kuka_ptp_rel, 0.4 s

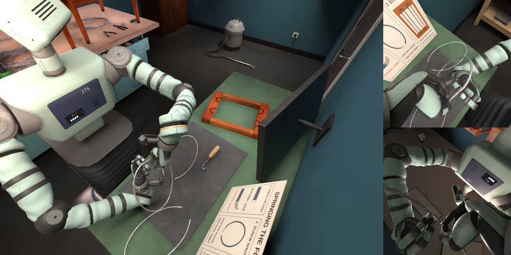R joints 56 23 -86 73 -84 -135 154, 410 -10 285, 49 18 85, -87 17 46, 0, tips 15 32 90, 16 42 92, 6 36 57. L joints 74 29 -43 89 142 -138 119, 415 13 279, -78 -10 -62, -63 21 75, 0, tips 10 -39 90, 17 -37 86, 5 -37 62. Torso joints 262. Base. Camera 720 -182 834, -37 54 -76, 82 58 1

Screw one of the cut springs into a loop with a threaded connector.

R: PTP_REL {A1 -1.27, A2 0.77, A3 0.18, A4 4.60, A5 3.37, A6 4.77, A7 -2.84}
R: GRIP(0.2)
L: PTP_REL {A1 0.51, A2 0.76, A3 1.45, A4 3.38, A5 -6.41, A6 1.07, A7 0.58}
L: GRIP(11.6)
L: SET_thumb({thumb_x -0.5, thumb_y 11.7, thumb_z -0.2})
L: SET_index({index_x -1.9, index_y -11.2, index_z 0.1})
